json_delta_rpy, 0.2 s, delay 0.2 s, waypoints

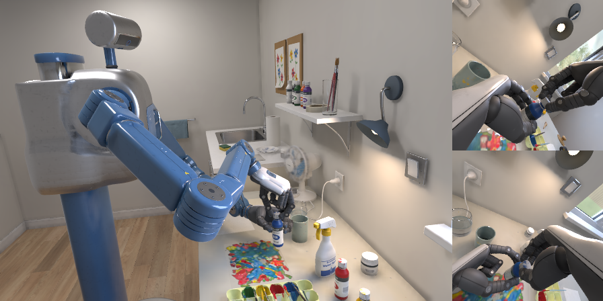R 630 -180 216, 0 2 -100, 95 -32 0, 15, tips 22 48 176, 34 82 177, 8 85 177, -14 61 79, -31 59 72. L 629 -176 147, -3 -100 -3, -100 3 0, 34, tips 21 -41 176, 34 -96 178, 9 -97 177, -15 -60 80, -31 -59 72. Camera 363 -1206 754, 8 96 -26, 99 -10 -7

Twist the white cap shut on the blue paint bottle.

{"right": {"position": {"x": -1.1, "y": 0.8, "z": 0.3}, "rotation": {"roll": -1.5, "pitch": 0.8, "yaw": -31.8}, "grip": 0.00, "thumb": {"thumb_x": 3.1, "thumb_y": 35.5, "thumb_z": -14.5}, "index": {"index_x": -3.2, "index_y": -18.7, "index_z": -7.7}, "middle": {"middle_x": 0.0, "middle_y": -18.6, "middle_z": -8.7}, "ring": {"ring_x": -0.2, "ring_y": -0.4, "ring_z": -0.1}, "little": {"little_x": 0.5, "little_y": 0.0, "little_z": 0.1}}, "left": {"position": {"x": 0.4, "y": -0.2, "z": -0.5}, "rotation": {"roll": 0.0, "pitch": -0.1, "yaw": -0.1}, "grip": 0.14, "thumb": {"thumb_x": 4.2, "thumb_y": -36.4, "thumb_z": -13.6}, "index": {"index_x": -2.8, "index_y": 21.0, "index_z": -6.5}, "middle": {"middle_x": -0.7, "middle_y": 16.7, "middle_z": -6.4}, "ring": {"ring_x": -0.3, "ring_y": -0.5, "ring_z": -0.4}, "little": {"little_x": 0.9, "little_y": 0.4, "little_z": 0.7}}}
